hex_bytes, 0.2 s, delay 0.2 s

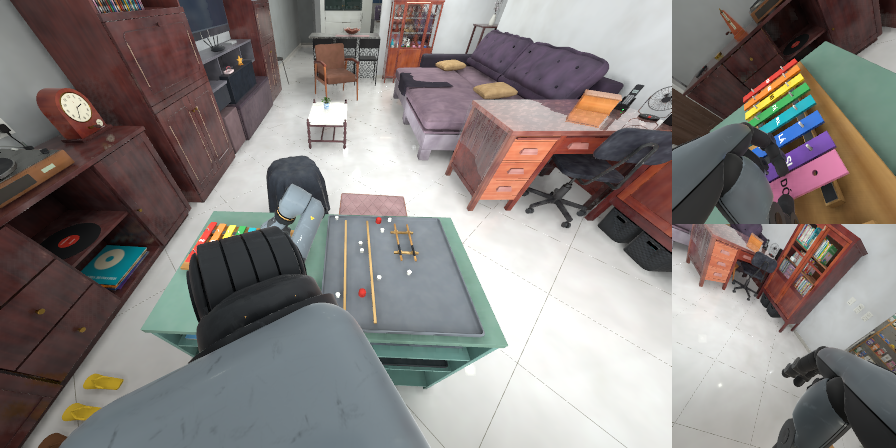R 488 211 -390, 0 100 0, 88 0 47, 96, tips 17 -13 122, 29 106 123, 6 107 125, -18 107 121. L -207 622 508, 9 100 -2, 99 -9 10, 10, tips 17 -27 108, 25 -63 109, 6 -44 64, -14 -43 58. Base. Head 62 46. Camera 681, 0 72 70, 100 0 0

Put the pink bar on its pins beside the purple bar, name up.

8008008008008008000008008008008008008008008008008008008008057F9859800800800FFF800800800800800800800800800800800800800800800800800
